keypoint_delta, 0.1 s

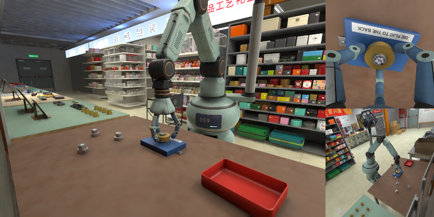R -3 233 617, 0 100 0, 44 0 -90, 64, tips 0 -40 146, 34 20 146, -34 20 146. Base. Camera 280, 0 20 98, 100 1 0

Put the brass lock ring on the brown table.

R500500500537499506460501497t500501500i499499500m501500500 B500500500
